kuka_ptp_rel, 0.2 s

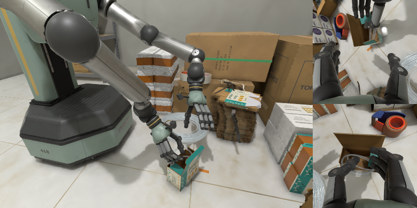R joints 66 22 -125 83 -27 -61 -110, 586 -181 140, 67 -22 -71, -34 -94 -3, 25, tips 0 -22 145, 23 20 146, 0 20 146, -23 20 147. L joints 56 1 -57 34 -59 -11 46, 639 -70 212, 8 -54 -84, -58 66 -48, 121, tips 0 69 147, 23 -77 146, 0 -70 147, -23 -76 146. Torso joints 215. Camera 627 -646 603, -24 86 -46, 97 25 -3

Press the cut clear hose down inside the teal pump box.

R: GRIP(25.0)
L: GRIP(126.1)
L: SET_thumb({thumb_x 0.0, thumb_y 1.1, thumb_z -0.2})
L: SET_middle({middle_x 0.0, middle_y -0.9, middle_z 0.3})
L: SET_ring({ring_x 0.0, ring_y 1.4, ring_z 0.7})
